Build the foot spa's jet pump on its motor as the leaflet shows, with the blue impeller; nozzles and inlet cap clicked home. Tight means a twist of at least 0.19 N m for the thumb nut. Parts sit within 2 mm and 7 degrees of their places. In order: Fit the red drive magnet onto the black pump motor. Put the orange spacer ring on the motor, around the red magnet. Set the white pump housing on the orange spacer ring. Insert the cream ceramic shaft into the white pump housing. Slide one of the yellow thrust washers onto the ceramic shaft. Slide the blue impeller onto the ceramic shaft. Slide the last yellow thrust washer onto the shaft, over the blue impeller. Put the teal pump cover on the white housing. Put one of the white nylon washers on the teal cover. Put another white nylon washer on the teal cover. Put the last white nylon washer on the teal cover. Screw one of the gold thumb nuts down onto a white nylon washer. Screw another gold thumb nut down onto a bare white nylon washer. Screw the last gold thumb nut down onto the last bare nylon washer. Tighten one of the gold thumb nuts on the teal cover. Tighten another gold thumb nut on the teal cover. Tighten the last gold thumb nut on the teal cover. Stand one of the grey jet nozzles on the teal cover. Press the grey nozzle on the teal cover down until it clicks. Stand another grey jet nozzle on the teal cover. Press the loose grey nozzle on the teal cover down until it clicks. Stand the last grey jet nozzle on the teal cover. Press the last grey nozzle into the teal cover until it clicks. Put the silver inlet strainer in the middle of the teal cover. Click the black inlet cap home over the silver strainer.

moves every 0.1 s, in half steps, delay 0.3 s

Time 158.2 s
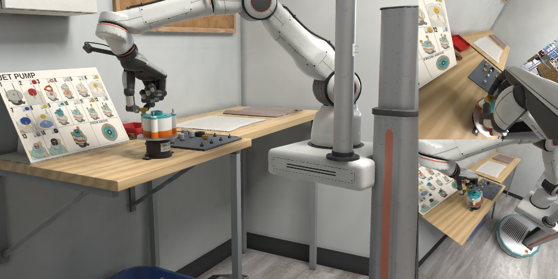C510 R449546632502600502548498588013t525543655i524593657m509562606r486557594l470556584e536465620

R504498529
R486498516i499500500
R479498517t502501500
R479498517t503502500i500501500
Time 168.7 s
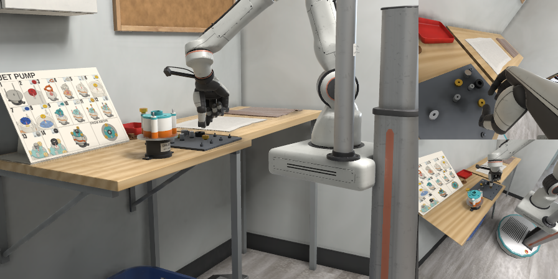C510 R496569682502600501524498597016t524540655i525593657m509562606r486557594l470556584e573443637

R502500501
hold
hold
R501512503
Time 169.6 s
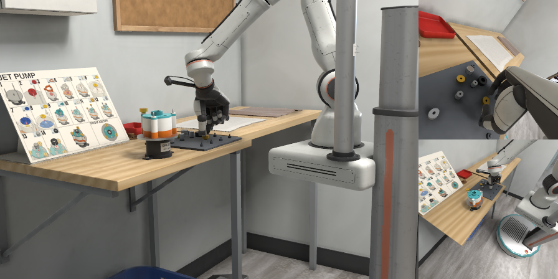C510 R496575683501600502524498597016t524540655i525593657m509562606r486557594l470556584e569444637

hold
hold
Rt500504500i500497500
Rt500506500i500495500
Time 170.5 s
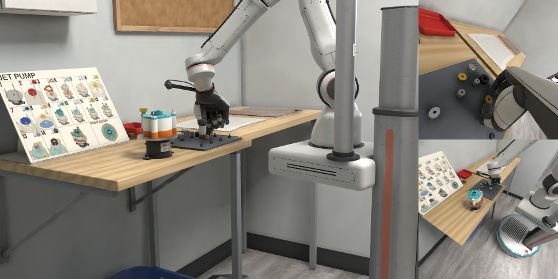C510 R496577683501600502524498597008t524545655i525588657m509562605r486557594l470556584e569445637

Rt501506498i500496498m500499495r499500496l500500496
Rt501507498i501494498r500500496l501501496
Rt500505498m500500495r500500496l501501496
Rt500507498i501493497m500500495r500500496l501501497
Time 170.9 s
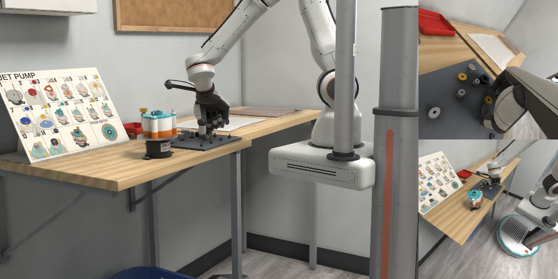C510 R496577683501600502524498597008t525544654i525586656m509562604r486557593l470556584e569445637

Rm500500496r500501496l501501497
Ri501493497m500500496r500501496l500501497
Rm500500496r500501496l500501497
R502496501m500500496r500501496l500501497
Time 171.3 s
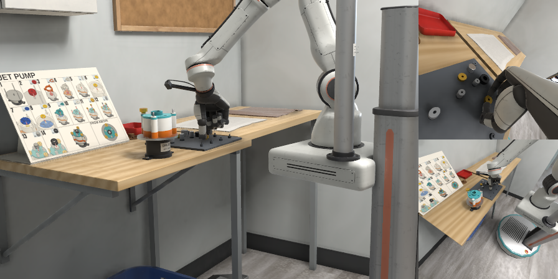C510 R496577683501600502524498597006t524546654i525585656m509561597r486557587l470557578e569445637

R502480501m500501496r500501496l500501497
R503458499
R502428496500498500500m500502498r499502498
R497406492500494500500
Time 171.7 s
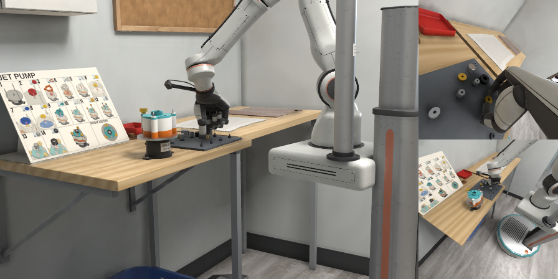C510 R496576683501600502524498597006t524546654i525585656m509561592r486559582l469558574e570444637

R487400472500480500500
R475414449500466500500
R464436426500450500500
R455458413500438500500
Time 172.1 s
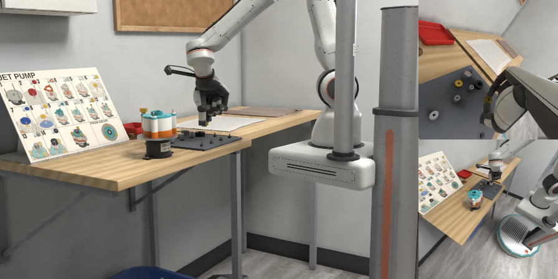C510 R495560681501600502520498598007t524546654i525585656m509564589r486560580l469559573e582441635

R451468406498434499500
R450470404498434499500
R450470404497434501500
R452470405496434503500
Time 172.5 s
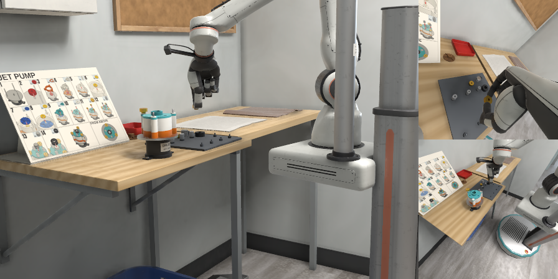C510 R486547665500600503480497598007t524546654i525585656m509564589r486560580l469559573e592440633

R452468405495432502500
R452468405495432502500
R449468406496434503500
R451472406496434503500
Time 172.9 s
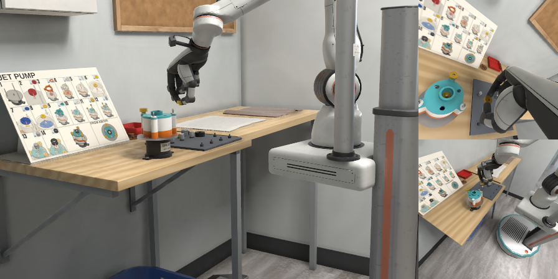C510 R475541644500600503435498576007t524546654i525585656m509564589r486560580l469559573e596440633

R453488412495436502500
R460508424495446502500
R475530455496466503500
R492538485
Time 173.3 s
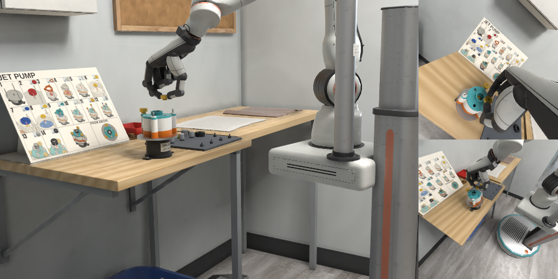C510 R464535623500600502406499535007t524546654i525585656m509564589r486560580l469559573e593440633

R501528498495498502500
R502512501
hold
hold
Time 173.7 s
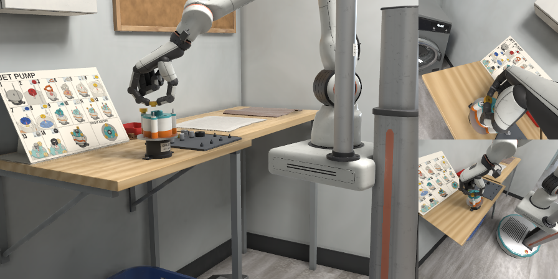C510 R459541614499600501401499515007t524546654i525585656m509564589r486560580l469559573e588440632

hold
R501502503499500502500
R501506503
R501508503501500503500
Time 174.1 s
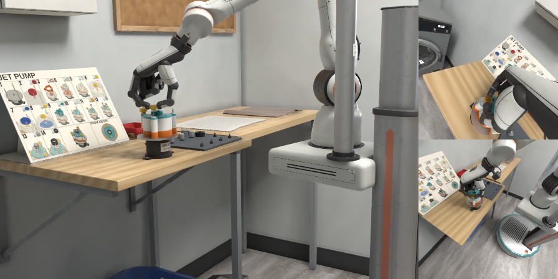C510 R459542614499600500401499515007t524546654i525585656m509564589r486560580l469559573e588440632

R500508500
R502510501
R502510501
R502506501
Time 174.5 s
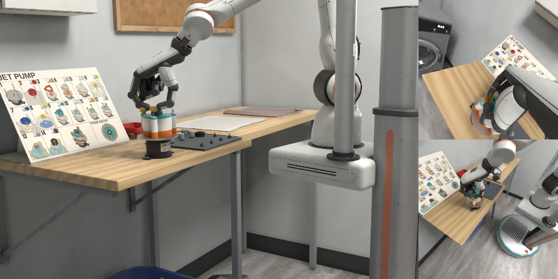C510 R459544615498600500401498515007t524546654i525585656m509564589r486560580l469559573e588440632

hold
hold
R504500495t501504499i501497499
R508500488t500499500i500499500
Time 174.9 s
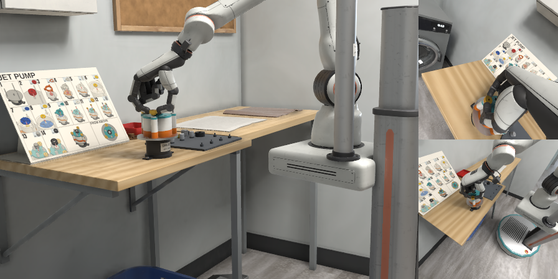C510 R459546615497600500401497515007t524546654i525585656m509564589r486560580l469559573e587440632

R514500484i500501500
R518500484501500498500t500498500i500500499
R515500501t500497500i500499499
R509500518i500497498
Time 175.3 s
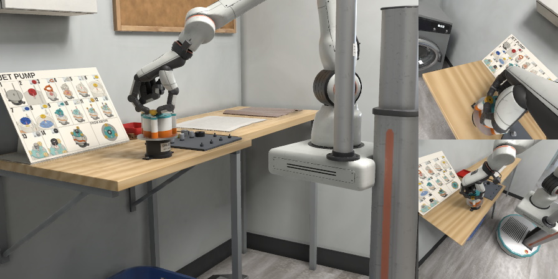C510 R460545613497600500401497515010t524545654i525589657m509564589r486560580l469559573e588440632

R510500527i501495497
R511500529i501494497
R492500523i501493497
R471500511i501493497
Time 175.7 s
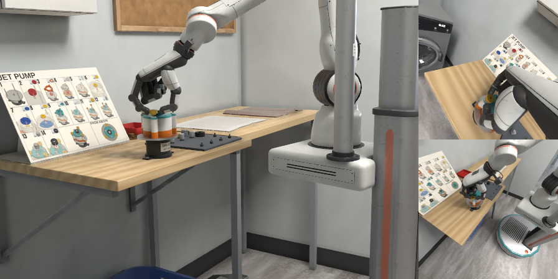C510 R461545615498600500401498515015t524542654i524593658m509564589r486560580l469559573e589440632

R475500493i500498499m500500501r501500501l500500501
R494498480i499503501m500499507r501497504l500498505
R497496474t502503500i499504502
R497498474r499499503l501499503
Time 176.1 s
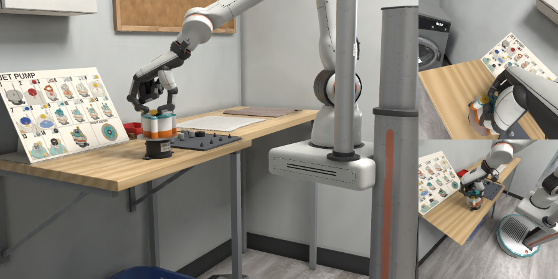C510 R457546617499600500401499515013t523540654i525586654m509564589r486560580l469559573e585441631

R514498480t503505499r499500502
R533498491t502506499r499501502
R529498509t501502499m500499502r500500502l501499501
R511498523t500499500m500499505r500500503l501499503
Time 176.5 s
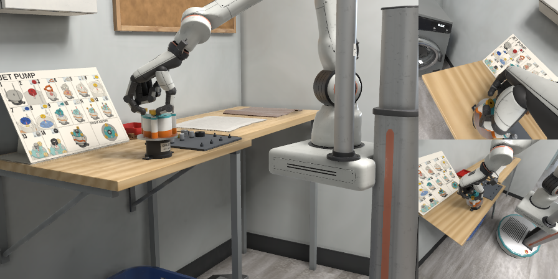C510 R458546612498600501401498515013t524542655i525590656m509563596r486558585l469557578e585441631

R508500530l500500502
R508500530r500500503l500500502
R490500522i501495498
R471500511i501495498
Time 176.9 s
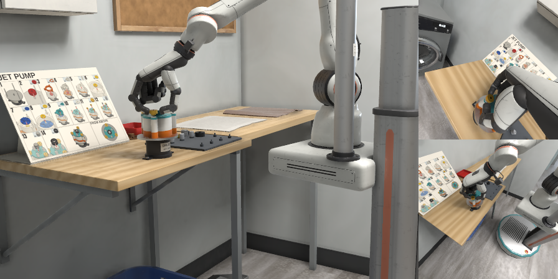C510 R461546615498600501401498515013t525543654i524594657m509562600r486558588l469556580e589440632

R475500493i500498499m500500501r500500501l501499501
R492498479i500501500m500500503r500500502l501500502
R498496472i500501501l501500502
R495498473t503504500i500501501
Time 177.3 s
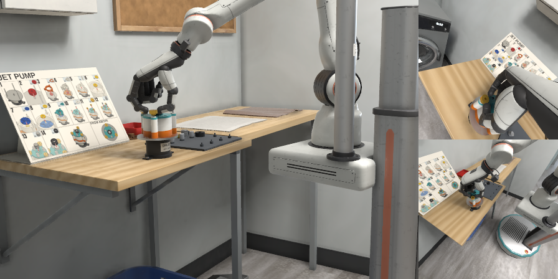C510 R457546617499600500401499515013t523541655i525589656m509561601r486558590l469556581e585441632

R513498482t503505499
R535498492t502505499
R529498509t500502499r500500501
R511498523t500499500m500500501
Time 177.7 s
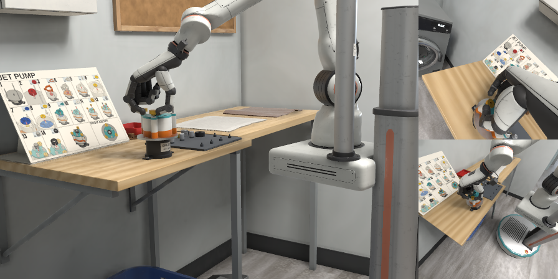C510 R458546612498600501401498515012t525542655i525590657m509561604r486558592l470556583e585441631

R508500530t499499500
R509500528i500496498
R490500522i500495498
R469500510i500495498
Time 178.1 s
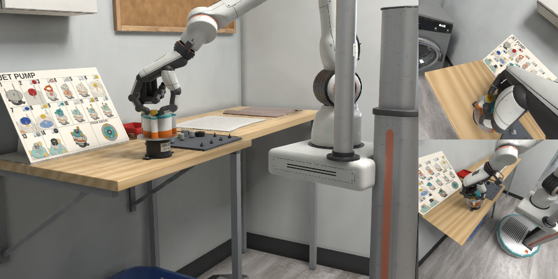C510 R461546615498600501401498515013t525543654i524594658m509561604r486558592l470556583e589440632

R475500493l500500501
R493498481i500500501r500500501
R497498474i500501501
R496500471t503503499
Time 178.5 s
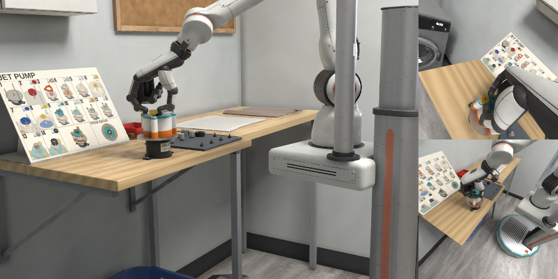C510 R457546617499600500401499515013t523541655i525589656m509561605r486558593l470556584e585441632

R514498480t504505499
R533496491t503505499
R529498509t501502500
R511498523t499499500m499500501
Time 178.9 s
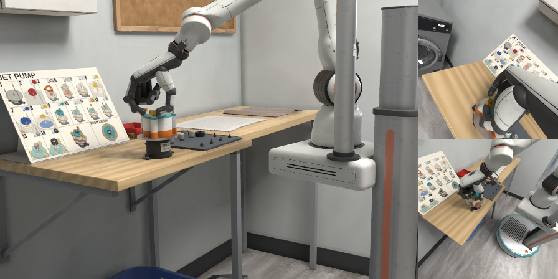C510 R458546612498600501401498515012t524542655i525590657m509561605r486558593l470556584e585441631

R508502530
R508502530i500496498
R490500522i500495498
R471500511i500495498
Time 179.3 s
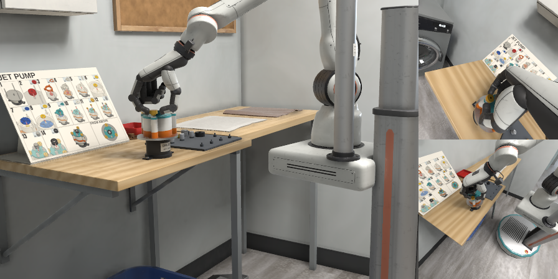C510 R461546615498600501401498515013t525543654i525594658m509561605r486558593l470556584e589440632

R475500493i500498499
R492498479i500499500
R497496474i500500501
R497498474t503504500
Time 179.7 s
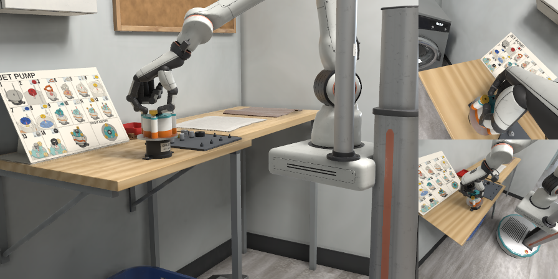C510 R457546617499600500401499515013t523541655i525590656m508561605r486558593l470556584e585441632

R514498480
R533498491t503505499
R529498509t501502499
R511498523t499500500
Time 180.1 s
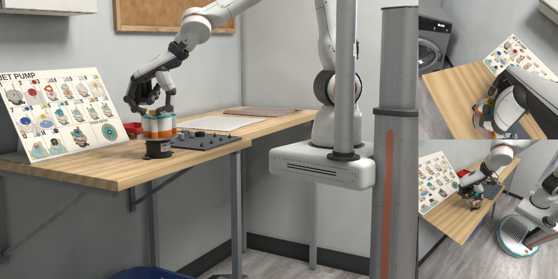C510 R458546612498600501401498515012t524542655i525591657m508561605r486558593l470556584e585441631

R506500529t499499500i500497498
R512500530
R511500519i500495498
hold
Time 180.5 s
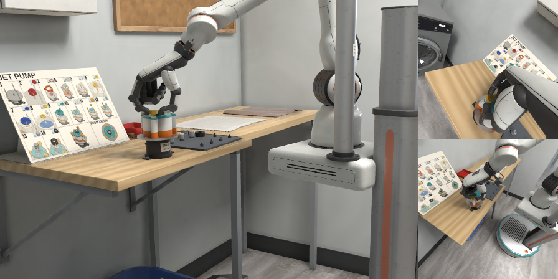C510 R461546615498600501401498515013t525544655i524594658m508561605r486558593l470556584e589440632

Ri501495498
Ri501495498
R500498500i501494498
R483498503
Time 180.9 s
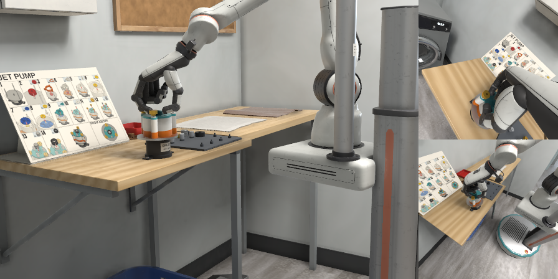C510 R462546617498600500401498515012t525543654i524593657m508561605r486558593l470556584e590440632

R467498504
R475498493i500498499
R494498480i500502501
R498498472
R495500473t502504499i499502501
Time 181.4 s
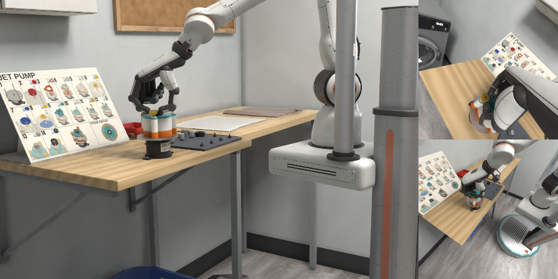C510 R458546617499600500401499515012t524541655i525588656m508561605r486558593l470556584e585441632

R513498482t503505499
R535498492
R529498509
R510498522t499499500
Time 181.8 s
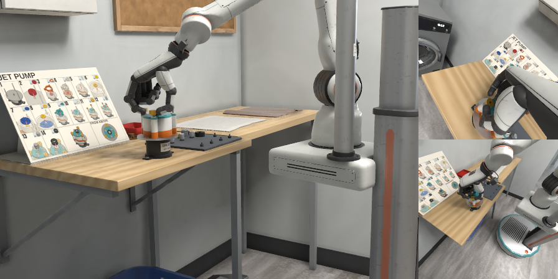C510 R457546612498600501401498515014t524541655i525590657m508561605r486558593l470556584e585441631

R508500530
R510500531i500496498
R490500522i501495498
R469500510i501495498
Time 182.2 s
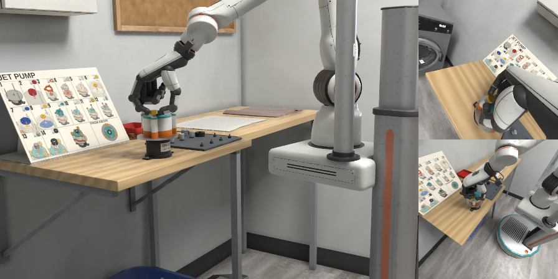C510 R461546614498600501401498515012t525544654i524594658m508561605r486558593l470556584e589440632

R475500493
R494500480i499500500
R497498474t502502500i500501501
R495498473
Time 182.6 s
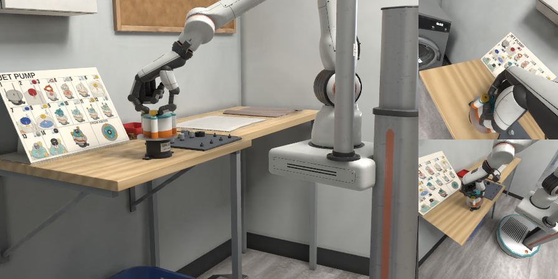C510 R457546617499600500401499515013t524542655i525590656m508561605r486558593l470556584e585441632

R514498480t504505499
R533498491
R529498509t501502500
R511498523t499499500
